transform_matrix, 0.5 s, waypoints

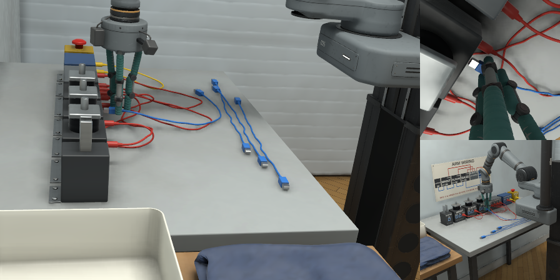R 632 -18 54, 1 0 -100, -23 -97 0, 20. Base. Camera 751 1243 495, -24 -90 -37, -97 22 10
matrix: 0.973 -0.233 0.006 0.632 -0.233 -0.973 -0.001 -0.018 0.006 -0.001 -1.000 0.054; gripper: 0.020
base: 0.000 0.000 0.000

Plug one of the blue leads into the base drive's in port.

matrix: 0.972 -0.236 0.008 0.642 -0.236 -0.972 -0.005 -0.020 0.009 0.003 -1.000 0.054; gripper: 0.016
